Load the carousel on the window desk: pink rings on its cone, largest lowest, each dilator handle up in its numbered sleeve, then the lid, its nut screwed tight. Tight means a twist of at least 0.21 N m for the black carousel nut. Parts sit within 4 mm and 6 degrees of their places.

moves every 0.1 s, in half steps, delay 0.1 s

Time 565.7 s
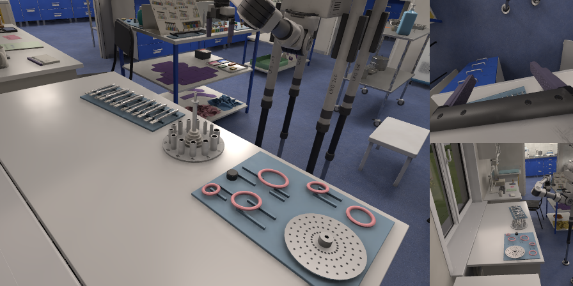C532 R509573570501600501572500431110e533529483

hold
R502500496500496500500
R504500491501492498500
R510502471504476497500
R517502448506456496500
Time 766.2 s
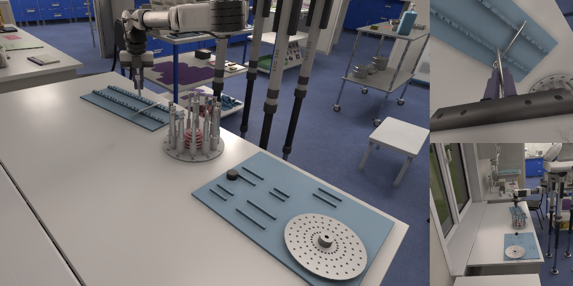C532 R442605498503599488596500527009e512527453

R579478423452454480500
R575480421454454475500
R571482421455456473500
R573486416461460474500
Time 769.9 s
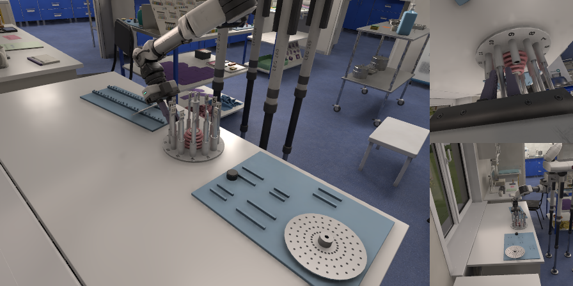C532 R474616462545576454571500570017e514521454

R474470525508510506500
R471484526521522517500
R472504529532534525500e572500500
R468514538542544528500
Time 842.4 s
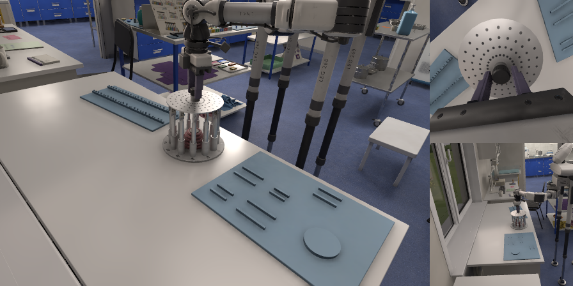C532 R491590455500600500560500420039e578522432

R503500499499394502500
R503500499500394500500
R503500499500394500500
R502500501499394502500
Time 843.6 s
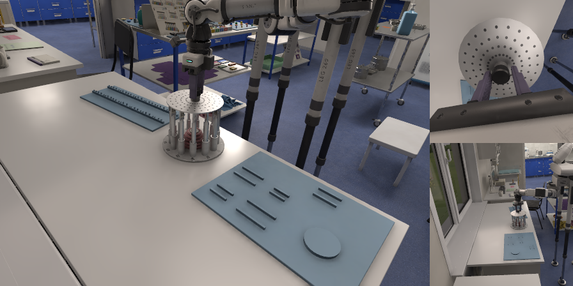C532 R492590455500600500517500599039e578511435

R499500502499394502500e503518495
R499500502499394502500
R499500502499400502500
R499500502500436500500
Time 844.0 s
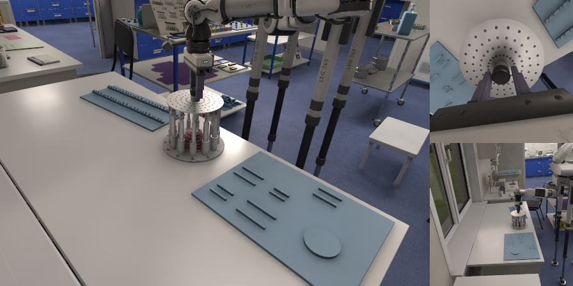C532 R492590456500600500443500583039e578511435

R500500500500476500500
R500500500500496500500
hold
hold
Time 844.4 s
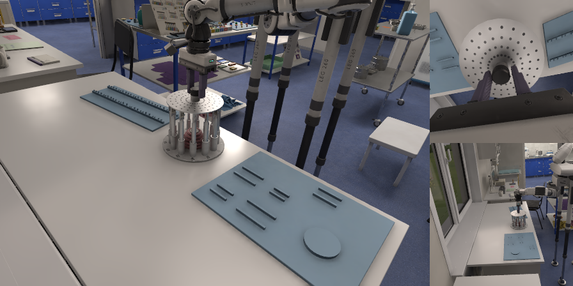C532 R492590456500600500428500570039e578510435

R500500500500500500461
hold
hold
hold
hold
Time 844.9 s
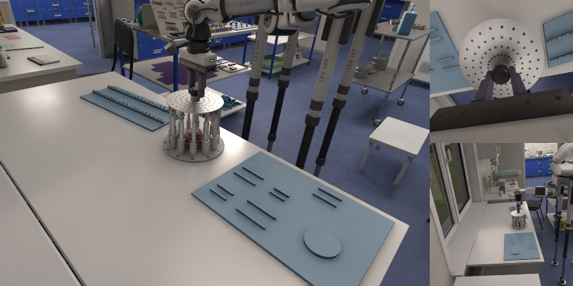C532 R492590456500600500428500570031e578510435

hold
R500500500500546500500
R501500498501592498500
R501500498501614498500
R499500497501616498500
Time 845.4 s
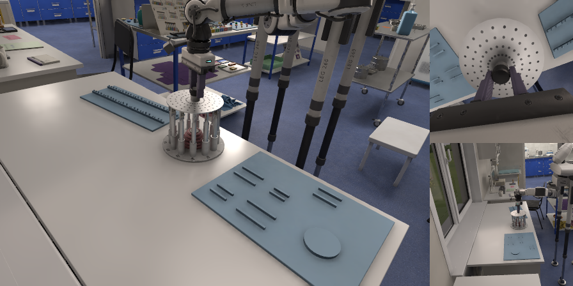C532 R492590456500600500462500592032e579514434

R499500497498616499500
R499500497500616500500
R499500497499616497500
R498500499499616497500
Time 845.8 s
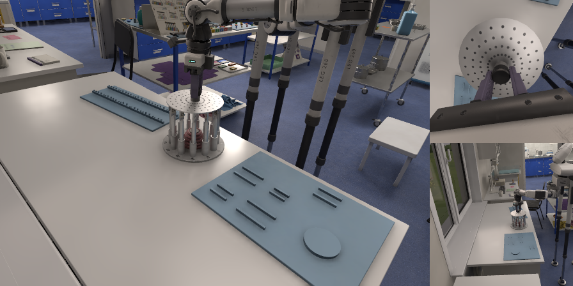C532 R492590455500600500542500591032e579519433

R498500499499616497500
R499502497500616500500
R498502499500618500500
R498500499500616500500
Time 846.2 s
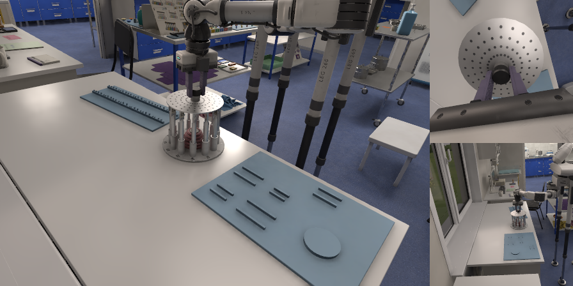C532 R492590455500600500595500531032e579524432

R497500501501616498500
R497500501499608497500
R499500502498570499500
R500500500500530500500
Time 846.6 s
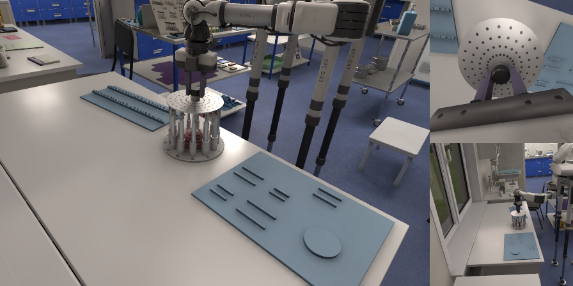C532 R491590455500600500590500456032e579527431

hold
hold
R501500498500504500500
R501500498500506500500e496508500
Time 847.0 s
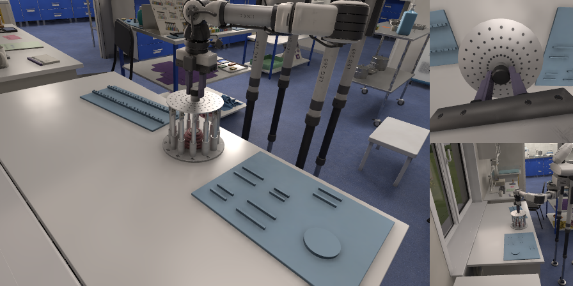C532 R491590455500600500587500451031e579527431

R500500500500508500500
R500500500500510500500
R500500500500510500500
R500500500500508500500
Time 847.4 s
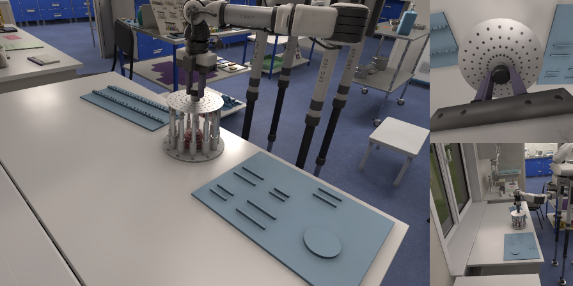C532 R491590455500600500585500447031e579528431

R500500500498508499500
R500500500498510499500
hold
hold
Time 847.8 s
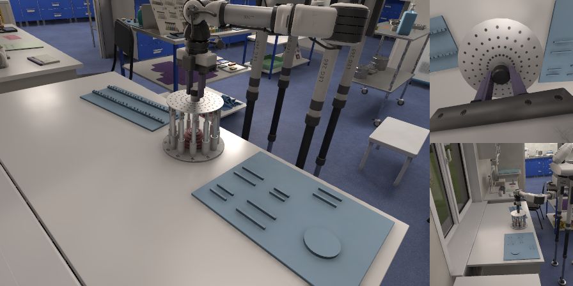C532 R491590455500600499582500443031e579528431

R501500498501502498512
hold
hold
hold
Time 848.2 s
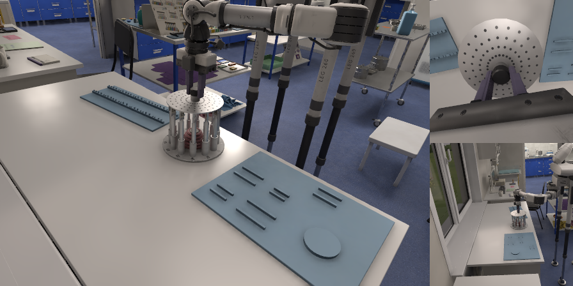C532 R491590455500600500582500442031e578528431

hold
hold
hold
hold
R500494500
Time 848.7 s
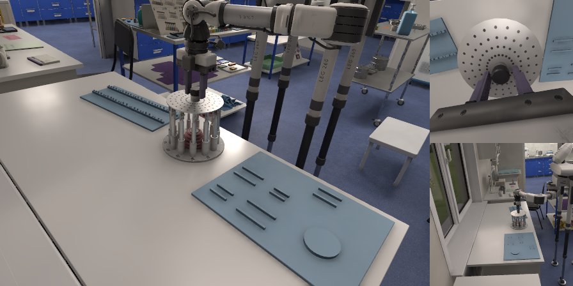C532 R491590455500600500581500442043e578528431

R499486502
R499464502
R500440500
R500420500
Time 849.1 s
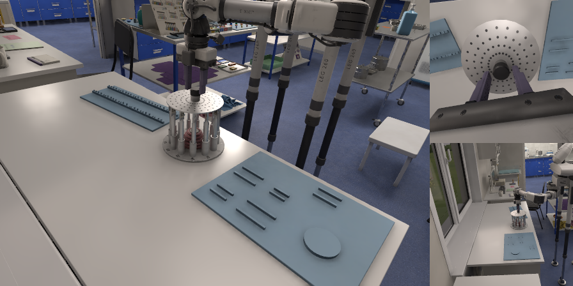C532 R491582455500600500581500442043e578524432

R500414500
R502418501
R502430501
R499454502
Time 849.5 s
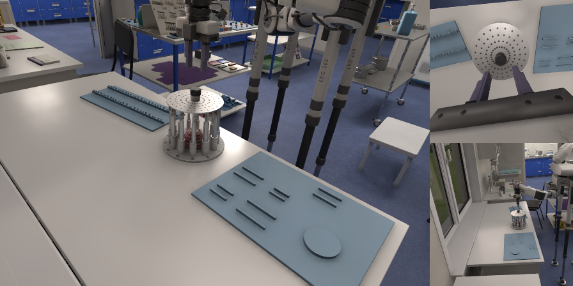C532 R491565455500600500581500442043e578517433

R499476502
R498490499
hold
R500500500
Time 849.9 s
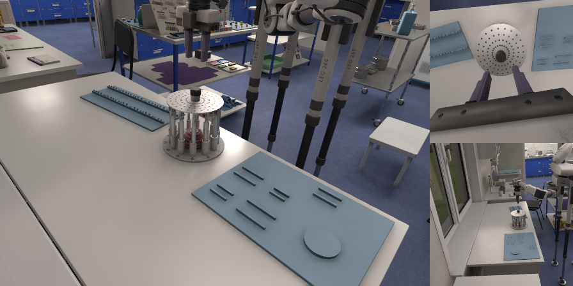C532 R491562455500600500581500442043e578515434

hold
hold
hold
hold
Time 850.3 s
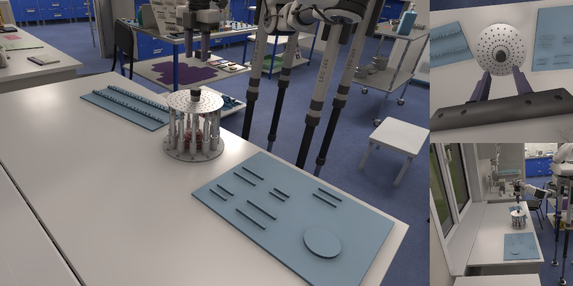C532 R491562455500600500581500442043e578515434

hold
hold
hold
hold
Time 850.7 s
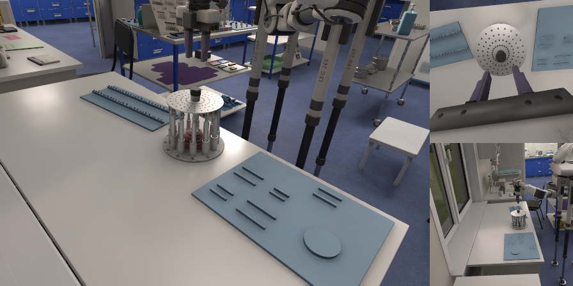C532 R491562455500600500581500442043e578515434

done
